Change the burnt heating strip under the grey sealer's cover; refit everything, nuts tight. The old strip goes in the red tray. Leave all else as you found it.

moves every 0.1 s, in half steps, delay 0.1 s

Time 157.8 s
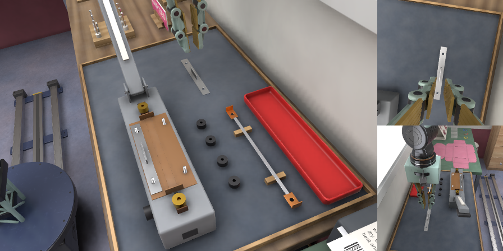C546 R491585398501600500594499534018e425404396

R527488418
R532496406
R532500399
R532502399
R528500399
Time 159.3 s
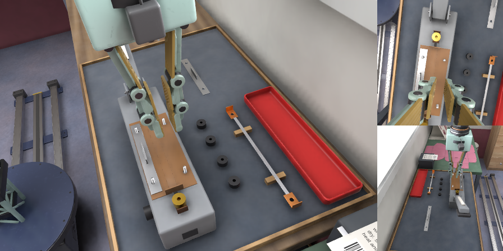C546 R478582332501600501594498534018e416400354

R455502476
R476506487
R490510495
R497510499
hold
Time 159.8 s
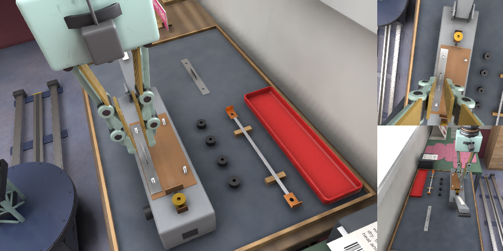C546 R470584328501600500594499534018e412398350

hold
hold
hold
R500516500500502500500
R501530502
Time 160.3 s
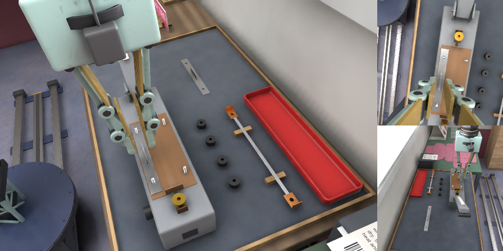C546 R470584328500600500594500534018e413398350

R501534502500502500500
R498526501
hold
R500504500
hold
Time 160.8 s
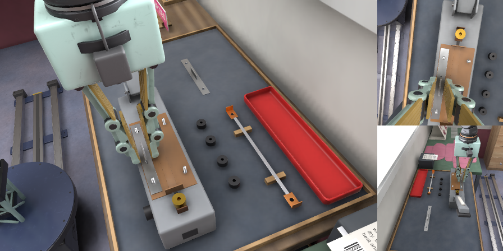C546 R470591328500600500594500533018e417403348

R500500500500500500482
hold
hold
hold
hold
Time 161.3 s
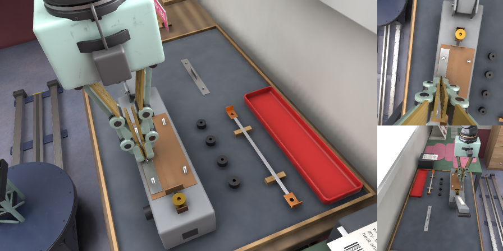C546 R470591328500600500594500533002e417402348

hold
R500492500
R500486500
R500488500
hold
hold
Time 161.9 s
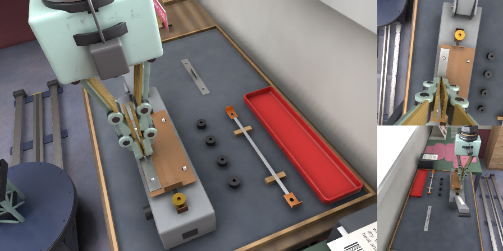C546 R470589328500600500594500533002e415401349

R500498500
hold
hold
hold
R503504501497500507500
R504508502495500515500
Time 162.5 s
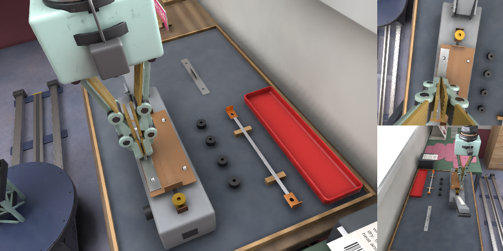C546 R470589328500600500594500533002e415401349

R507510503492500521500
R507506500492500521500
R504502500492500514500
R503496501494500506500
R501492502
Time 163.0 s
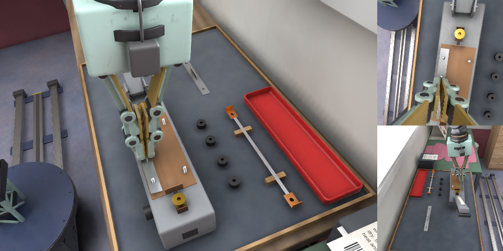C546 R471590328484599495593517533002e423407352

R500492500
R497496499505502490500
R495498499509502483500
R493496497510500478500
R496498498509500480500
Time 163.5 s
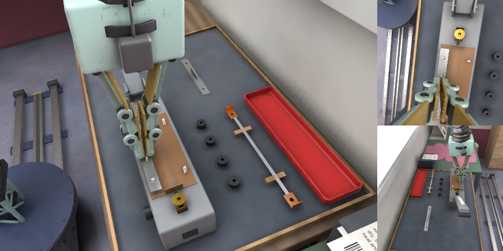C546 R470589328490599496594510532002e420404352

R496500498506500487500
hold
hold
hold
hold
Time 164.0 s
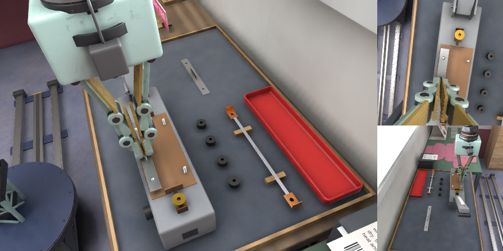C546 R470589328500600500594500533002e415401349

R500486500
R501474502
R505464504
R515466510
R537476522
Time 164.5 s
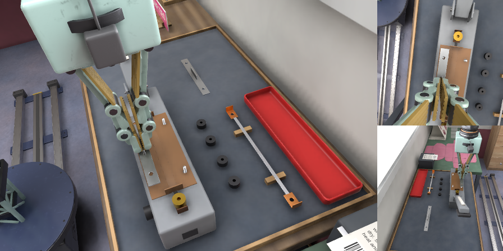C546 R470584328501600500594499533002e413398350

R561490538
R579502553
R585500563
R577500577
R561502589
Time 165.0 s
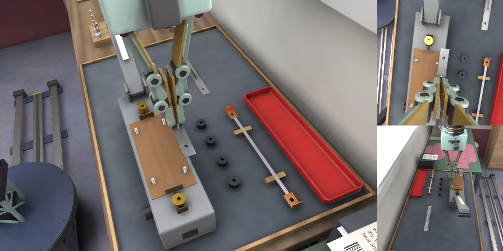C546 R486581339499600500594501533002e419402358

R531500601
R503500608
R479500611
R466500610
R460500608
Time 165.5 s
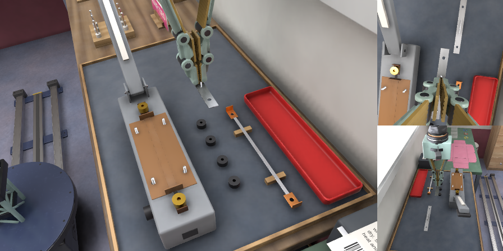C546 R493581365500600499594500533002e423402375

R461500605
R461502598
R467508588
R476530564504498502500
R484556540
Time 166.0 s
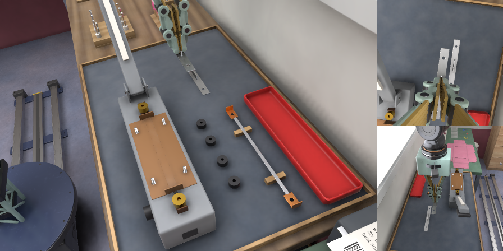C546 R484582392501600499594499533002e419398392

R494580518
R496588505
R499578498
R499558498
R499536498
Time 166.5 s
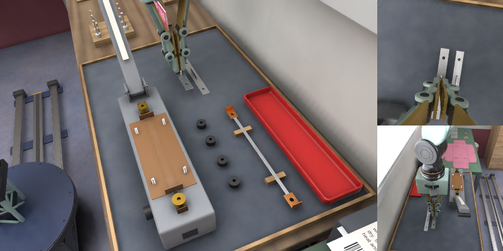C546 R482601397499600500594501534002e431410395

R499524498
hold
R500502500
hold
hold
R500500500500500500512
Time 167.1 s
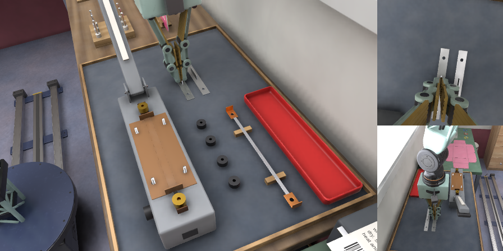C546 R481606397500600500594500534002e434414395

hold
hold
hold
hold
hold
R500484500
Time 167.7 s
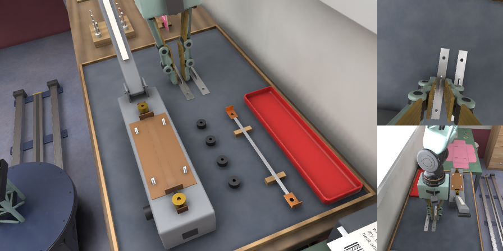C546 R481607397500600500594500534018e434414395

R500462500500500500524
R500434500
R500420500
R504416491
R509428476
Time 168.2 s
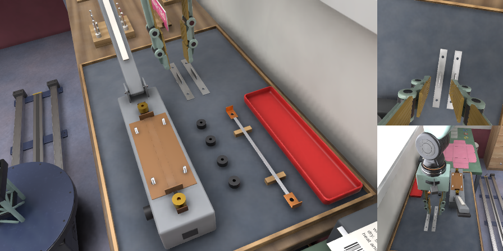C546 R481592397501600500594499534042e427405395

R518454449
R525476426
R533492408
R535498399
R537500396497500499500
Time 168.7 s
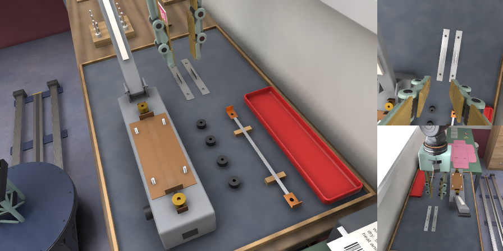C546 R487583380500600501594500534042e421400385

R537502396
R537500396
R537502396
R536502394
R535502395
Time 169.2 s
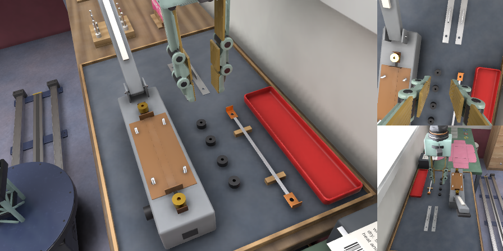C546 R497583352499600501594500534042e425405368

R526500396
R514502396
R484500400
R456500408
R433500424
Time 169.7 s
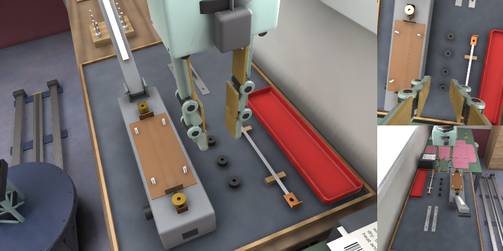C546 R499583325499600501594500534042e426411351

R428500439
R435498455
R450500467
R472508482
R489512493
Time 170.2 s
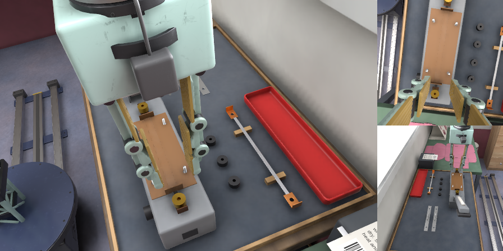C546 R483583312501600500594499534042e417405341

hold
R500504500
hold
hold
hold
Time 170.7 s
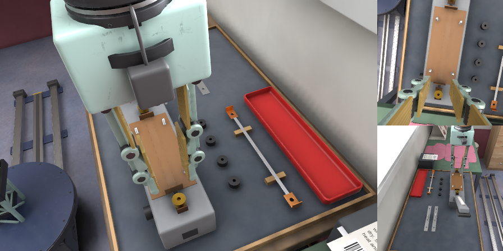C546 R483585311500600500594500534042e417406341

hold
R498514501
R498528501500502500500
R500534500
R500526500
R500514500
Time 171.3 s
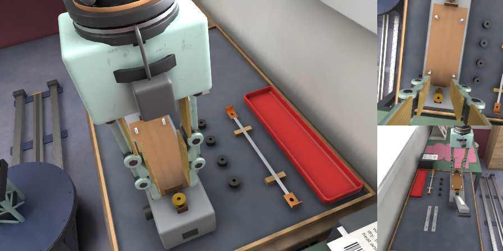C546 R482589311500600500594500533042e419409340

hold
hold
R500498500500500500460
R500500500500500500460
R500500500500500500460
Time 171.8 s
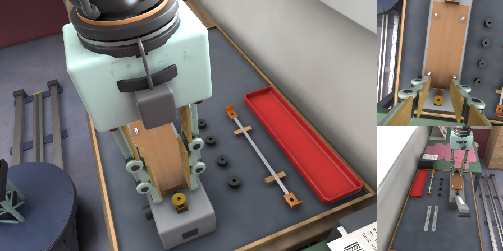C546 R482591311500600500594500533041e420410339

hold
hold
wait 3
R500490500
R500478500
R500464500
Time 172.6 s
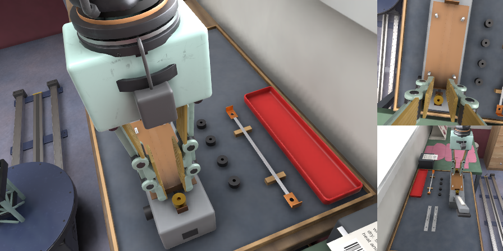C546 R482591311500600500594500533027e420410340

R503460501
R512464509
R529474517
R556486531
R579496541
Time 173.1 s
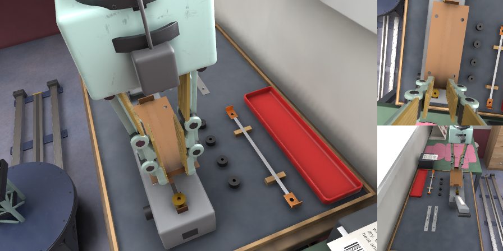C546 R485582313500600500594500533027e417405343

R593502549
R598502553
R597500560
R592500566
R577502577
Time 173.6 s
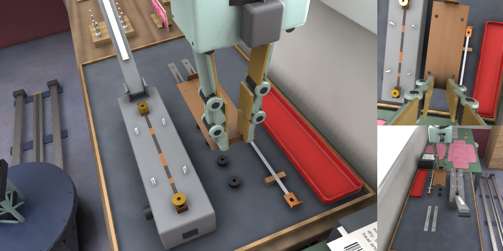C546 R509581326498600499594502533027e429414352

R556502592
R528500604
R504500610
R483500611
R470498609
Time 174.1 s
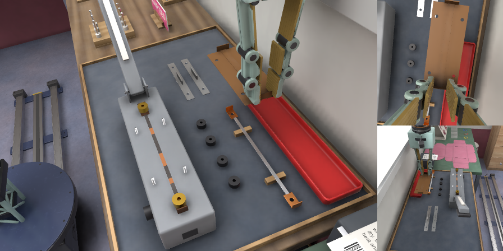C546 R521581351500600499594501533027e435417367

R465498608
R465502608504498502500
R468504601
R472510589
R481530565
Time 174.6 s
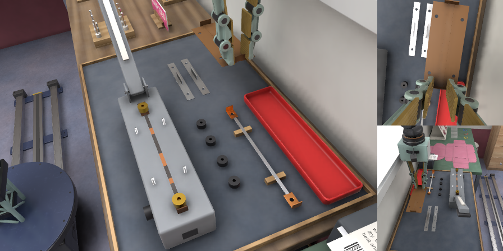C546 R513581379501600498594500534027e432411384

R487554541
R494580518
R498590504
R501580497
R502558499
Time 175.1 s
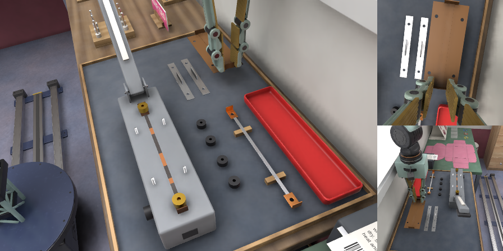C546 R510597389499600499594501534027e438419390

R500536500
R500522500
R498510501
R500502500
hold
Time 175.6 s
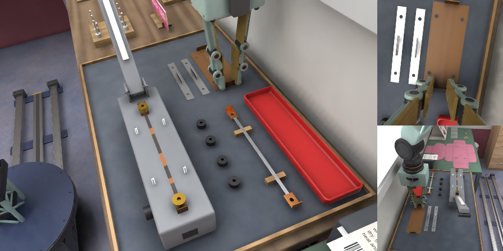C546 R510607389500600500594500534027e443425389

hold
hold
R500500500500500500515
hold
hold
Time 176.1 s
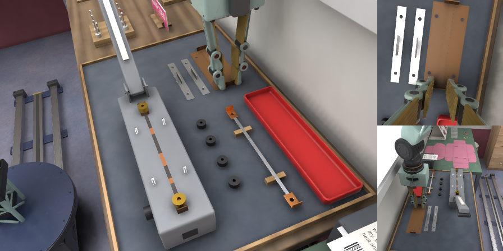C546 R510607389500600500594500534028e443425389

hold
hold
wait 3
R500488500
R500476500500502500500
R500466500500514500500
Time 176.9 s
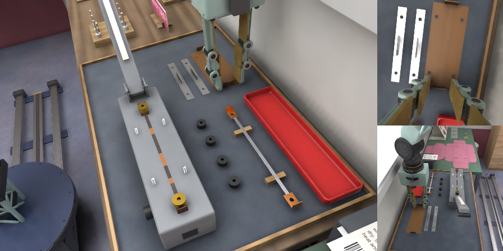C546 R510605389500600500594500534042e442425389

R500466500500528500485
R498454501500548500500
R500440500500566500500
R501436497500574500500
R501442490501576502500
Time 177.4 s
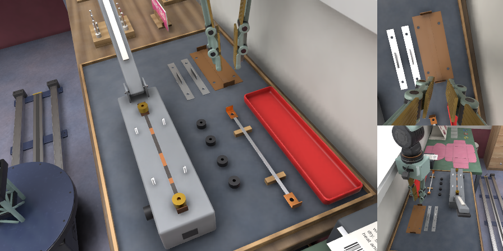C546 R510593389501600500600499494027e437417389

R504454479501576502500
R507466465501576502500
R509482453501576502500
R508490444501576502500
R503498442500576500500
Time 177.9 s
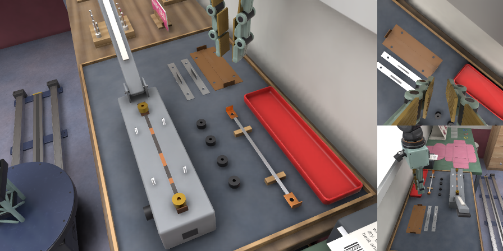C546 R511583380500600500572500430027e432411385

R490500445498576501500
R474500453498574501500
R463500462497574499500
R449500470497576499500
R440498478498576501500
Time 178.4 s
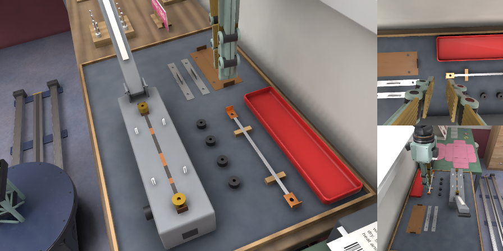C546 R506583368500600500510500401027e430409377

R435498478500576500500
R434500479500576500500
R434500479499576503500
R434500479500576504500
R434498479499576503500
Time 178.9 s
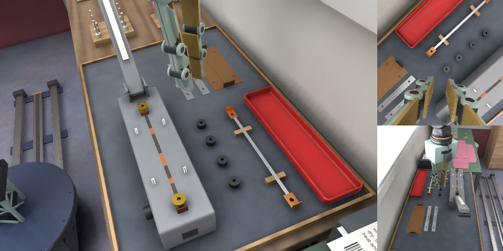C546 R489583362501600500443501418027e422402373

R433500478499576503500
R435500481501576502500
R438500479501574502500
R445500482499562503500
R459502487500548504500
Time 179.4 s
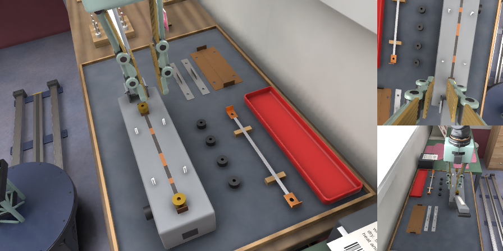C546 R471583357502600500404502473027e415395369

R475506494500530504500
R489512497499512503500
R497512499499502503500
hold
hold
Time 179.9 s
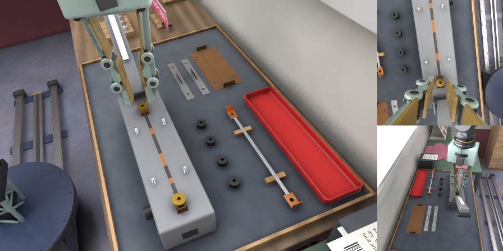C546 R467585356500600500400500492027e414395367

R500498500500500500500
hold
R500500500
hold
hold
R500510500
